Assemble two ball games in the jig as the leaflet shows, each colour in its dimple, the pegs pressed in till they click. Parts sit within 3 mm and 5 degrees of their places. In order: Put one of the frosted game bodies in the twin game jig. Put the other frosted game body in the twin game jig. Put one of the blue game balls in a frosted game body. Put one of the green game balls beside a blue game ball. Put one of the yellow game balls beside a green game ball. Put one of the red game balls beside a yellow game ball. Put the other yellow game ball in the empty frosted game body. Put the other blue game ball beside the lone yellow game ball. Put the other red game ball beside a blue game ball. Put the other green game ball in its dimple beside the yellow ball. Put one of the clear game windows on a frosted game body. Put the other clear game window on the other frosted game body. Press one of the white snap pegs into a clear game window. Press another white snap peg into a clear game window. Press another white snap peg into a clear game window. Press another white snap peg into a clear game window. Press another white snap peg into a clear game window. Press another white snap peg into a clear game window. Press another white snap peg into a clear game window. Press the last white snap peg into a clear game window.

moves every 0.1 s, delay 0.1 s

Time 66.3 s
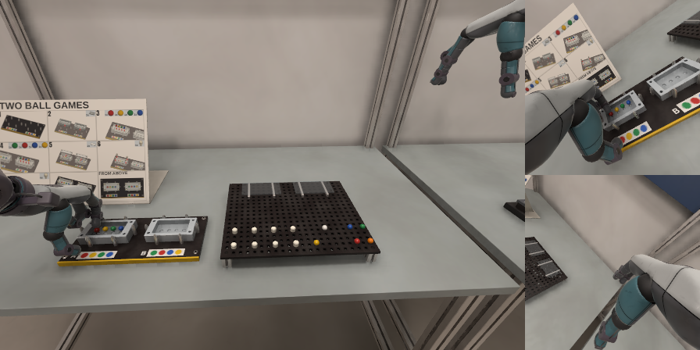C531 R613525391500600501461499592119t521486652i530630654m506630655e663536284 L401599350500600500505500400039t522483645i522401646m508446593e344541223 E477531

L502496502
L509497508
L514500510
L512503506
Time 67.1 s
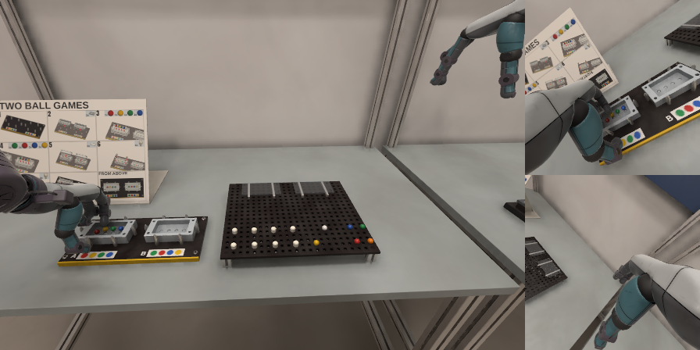C531 R613525391500600501461499592119t521486652i530630654m506630655e663536284 L406599352500600501505501400039t522483645i522401646m508446593e345541227 E477531

L501500495
L500497498
L501495502
L509496507e503495510
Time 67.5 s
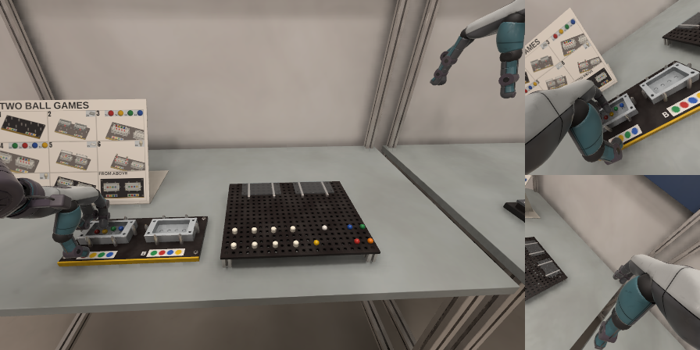C531 R613525391500600501461499592119t521486652i530630654m506630655e663536284 L406599350500600501505501400039t522483645i522401646m508446593e344541225 E477531

L515500509
L512502506
L505503501
L500503496
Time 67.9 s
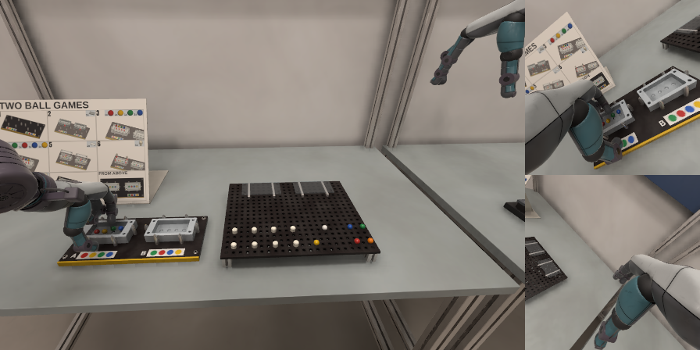C531 R613525391500600501461499592119t521486652i530630654m506630655e663536284 L410598352500600501505501400039t522483645i522401646m508446593e345540229 E477531

L500503494
L500502494
L501500495
L500497498
